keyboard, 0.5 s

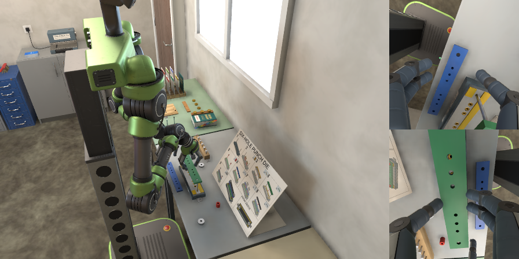R -44 999 1114, -1 100 0, -95 0 -31, 35, tips 0 -26 145, 12 26 146, -12 26 146. L -170 1043 1233, 0 100 0, 82 0 58, 68, tips 0 43 145, 12 -42 146, -12 -42 146. Base. Camera 1935, -1 57 82, 100 2 0

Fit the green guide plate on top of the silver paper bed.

R> d1 f7 x15
